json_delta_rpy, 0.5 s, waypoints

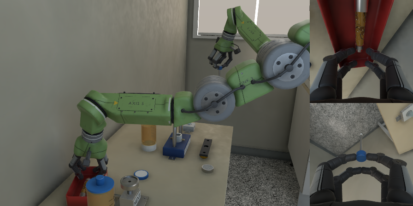R 537 -413 251, 31 -15 -94, 43 90 0, 17, tips 18 -16 131, 18 17 131, -18 5 130, -18 -6 130. L 686 358 33, 30 -13 -94, 83 52 20, 24, tips 19 18 146, 18 -22 147, -18 -18 147, -18 17 146. Base. Camera 119 940 519, 47 -83 -31, -87 -49 0

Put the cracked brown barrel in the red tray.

{"right": {"position": {"x": -0.2, "y": -0.1, "z": 0.1}, "rotation": {"roll": 0.1, "pitch": 0.0, "yaw": 0.0}, "grip": 0.02, "thumb": {"thumb_x": 0.3, "thumb_y": 13.9, "thumb_z": -8.8}, "index": {"index_x": 1.0, "index_y": -23.0, "index_z": -16.0}, "middle": {"middle_x": 0.0, "middle_y": -20.8, "middle_z": -15.1}, "ring": {"ring_x": 0.0, "ring_y": 20.2, "ring_z": -15.1}}, "left": {"position": {"x": 0.8, "y": 1.1, "z": -0.1}, "thumb": {"thumb_x": 0.0, "thumb_y": 0.1, "thumb_z": 0.0}, "index": {"index_x": 0.0, "index_y": 1.1, "index_z": 0.2}, "middle": {"middle_x": 0.0, "middle_y": -0.2, "middle_z": 0.3}, "ring": {"ring_x": 0.0, "ring_y": 0.2, "ring_z": 0.0}}, "base": {"forward": 0.2, "left": 0.2, "turn_left": 0.0}}
